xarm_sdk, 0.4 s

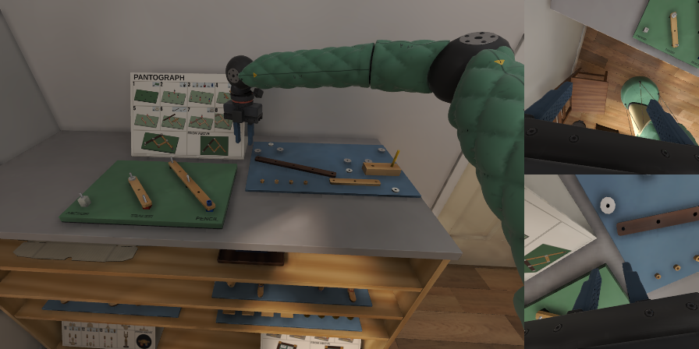R 877 -31 103, 0 0 -100, -44 -90 0, 33. L 548 542 486, 0 0 -100, 0 -100 0, 110. Base. Head -6 34. Camera 149 -6 465, 82 -9 -57, -11 -99 0
right.set_servo_cartesian([877.0, -30.8, 103.4, 180.0, -0.1, -26.4])
right.set_gripper_position(252)
left.set_servo_cartesian([548.1, 541.9, 485.6, 180.0, 0.1, 0.0])
left.set_gripper_position(850)
base.move(0.0, 0.0, 0.0)
head.move(-6.4, 34.1)

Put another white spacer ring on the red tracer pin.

right.set_servo_cartesian([912.4, -122.6, 102.5, 179.9, -0.1, -33.8])
left.set_servo_cartesian([548.0, 542.0, 485.3, 179.9, 0.1, 0.0])
base.move(-0.1, 0.1, 0.0)
